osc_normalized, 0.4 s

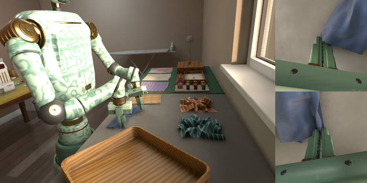R 351 -73 15, 0 0 -100, 98 22 0, 5. L 393 131 20, 26 -32 -91, -91 23 -34, 1. Base. Camera 670 -792 454, -28 90 -33, 96 27 -8

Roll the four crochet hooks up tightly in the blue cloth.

[-0.011, -0.003, -0.002, 0.000, 0.000, 0.000, 1.00, 0.000, 0.000, 0.000, 0.000, 0.000, 0.000, 1.00, 0.000, 0.000, 0.000]
